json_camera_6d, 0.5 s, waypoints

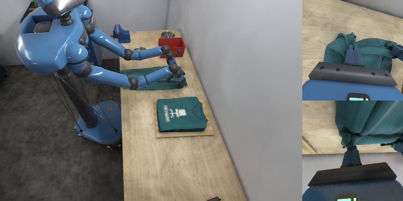R 271 -170 1424, 49 27 83, -46 -73 51, 4. L 229 -291 1513, 52 52 68, 9 75 -65, 2. Base. Camera 1991, 3 -58 -81
{"right": {"position": [0.271, -0.170, 1.424], "rotation": [-0.744, 0.628, 0.229, -0.458, -0.728, 0.509], "gripper": 0.004}, "left": {"position": [0.229, -0.291, 1.513], "rotation": [0.851, -0.401, -0.339, 0.094, 0.752, -0.652], "gripper": 0.002}, "base": [0.000, 0.000, 0.000]}

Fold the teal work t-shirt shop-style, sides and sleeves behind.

{"right": {"position": [0.272, -0.175, 1.413], "rotation": [-0.744, 0.628, 0.229, -0.458, -0.728, 0.510], "gripper": 0.004}, "left": {"position": [0.231, -0.302, 1.504], "rotation": [0.852, -0.400, -0.339, 0.095, 0.753, -0.651], "gripper": 0.000}, "base": [0.000, 0.000, 0.000]}
